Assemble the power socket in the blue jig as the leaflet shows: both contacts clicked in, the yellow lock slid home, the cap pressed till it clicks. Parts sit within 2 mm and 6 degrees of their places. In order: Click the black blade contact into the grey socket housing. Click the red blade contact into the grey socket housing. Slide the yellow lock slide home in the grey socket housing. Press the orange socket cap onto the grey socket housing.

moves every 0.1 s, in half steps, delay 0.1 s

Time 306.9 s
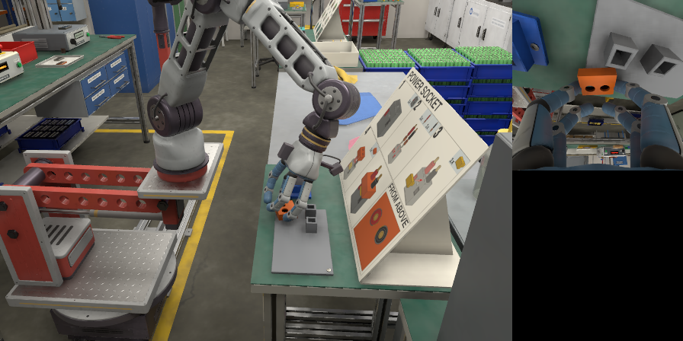C529 R507620431454588491520500402042t518472646i518529646m482509641r482491641e477517495

Rm500485493r500515493
Ri500457481
hold
R500490500
R500472500
R501454501500492500500
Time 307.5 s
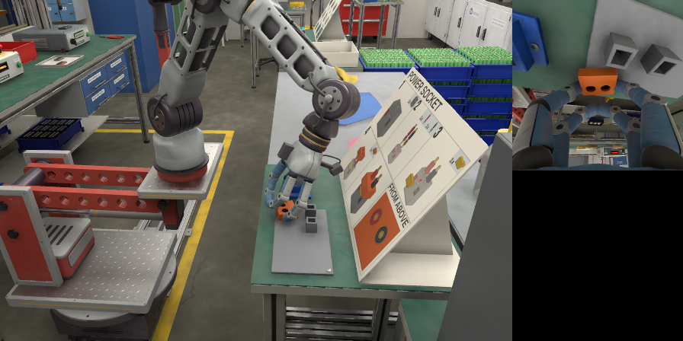C529 R507620431454588491520500402041t518473646i518530646m482505640r482495640e477517495

R503446506499478501500
R504450510499468501500
R506462511500462500500
R506474508501460501500
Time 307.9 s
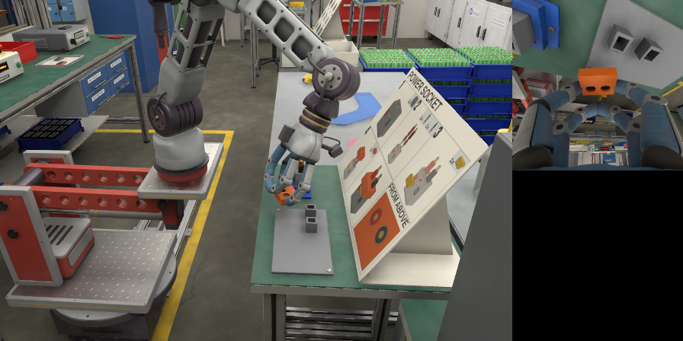C529 R507610431455588485532500405041t518473646i518530646m482505640r482495640e474513500

R506482508501460501500
R507488510500460500500
R506490511499460499500
R506492511500460500500
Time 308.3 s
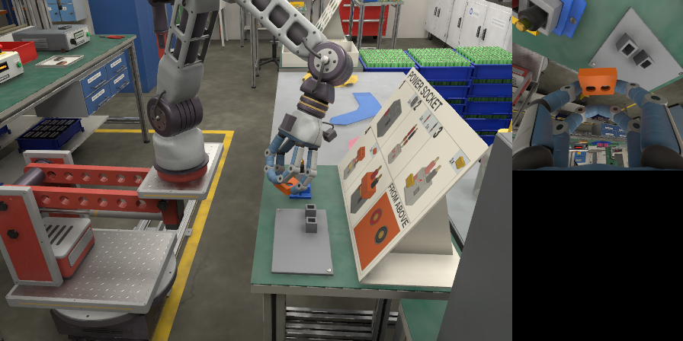C529 R509606433461588474556500417041t518473646i518530646m482505640r482495640e469510506

R507492510500460500500
R507494510500460500500
R507494510500460500500
R507494510500460500500
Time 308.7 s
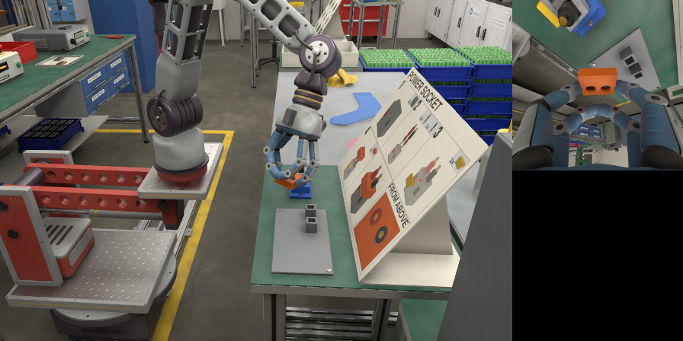C529 R510604435470588464577500436041t518473646i518530646m482505640r482495640e464506512

R507494510499460499500
R506492511499460499500
R507494513500460500500
R507494513500460500500
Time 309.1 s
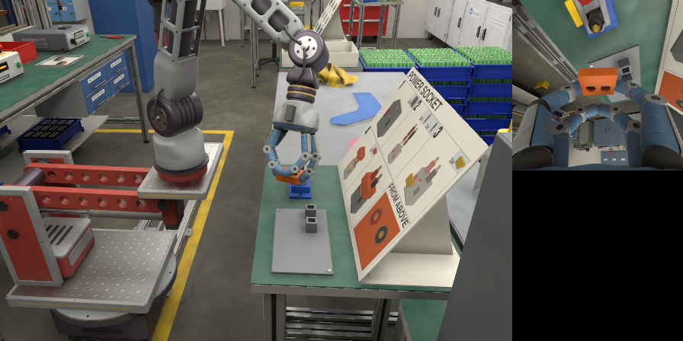C529 R512603436481588456592500460041t518473646i518530646m482505640r482495640e459504517

R509494511500460500500
R506492511500460500500
R507492510500460500500
R506492511500460500500
